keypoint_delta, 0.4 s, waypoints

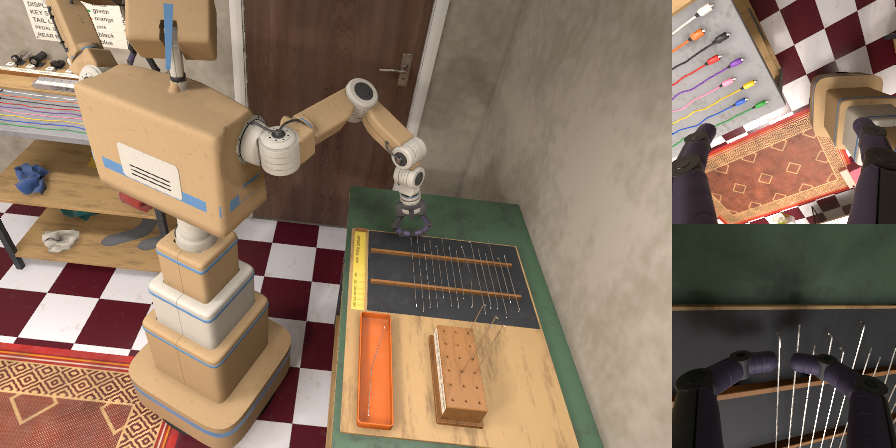R 331 989 1045, 24 97 -2, 97 -24 -6, 10, tips 0 -13 131, 0 13 131. L -598 786 1540, 0 100 0, 88 0 -47, 126, tips 0 75 146, 0 -74 147. Base. Camera 1030, 6 68 73, 100 -9 0

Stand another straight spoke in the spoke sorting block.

R501524500495501500503499500t500500500i500500500 L500500500501500500500500500
